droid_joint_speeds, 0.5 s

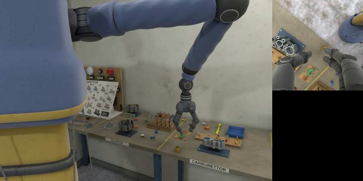R joints 80 120 -119 122 -54 -15 -3, 167 -723 150, 0 -1 -100, 2 100 -1, 35, tips 0 -30 177, 15 28 178, -15 28 178. Torso joints 927. Base. Camera -862 -371 632, 97 -7 -22, -8 -100 -4

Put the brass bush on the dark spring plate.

[0.18, -0.05, -0.23, -0.01, 0.03, -0.11, 1.18, 0.77, 0.000, 0.000, 0.000, 0.000, 0.000, 0.000, 0.000, 0.000, 0.000, -0.001, 0.000, 0.000, 0.000]
